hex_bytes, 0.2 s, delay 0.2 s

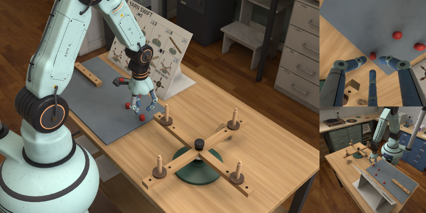R -76 966 1114, 0 100 -1, 55 1 83, 34, tips 0 -25 147, 21 13 147, -22 12 146. Base. Camera 1039, 0 65 76, 100 1 0

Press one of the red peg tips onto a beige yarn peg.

8008008E4800800800C23800800800800800800800800800800800800
